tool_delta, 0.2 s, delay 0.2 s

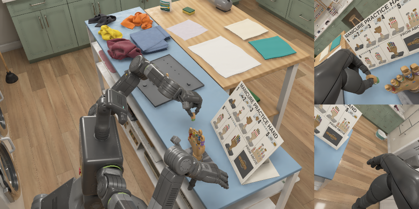R 121 975 631, 0 100 0, 97 0 24, 96, tips 15 -12 123, 21 106 124, 4 106 125, -13 107 122, -28 104 102. L 112 1014 1028, 4 100 4, -89 6 -44, 1, tips 15 -34 124, 16 -55 126, 7 -45 63, -10 -43 56, -22 -42 51. Base. Camera 1296, -4 68 73, 100 5 0

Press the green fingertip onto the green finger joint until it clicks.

R500500500t500500500 L557514506500501501499t501488496i502511496m500500500r500500500l500500500 B500500500
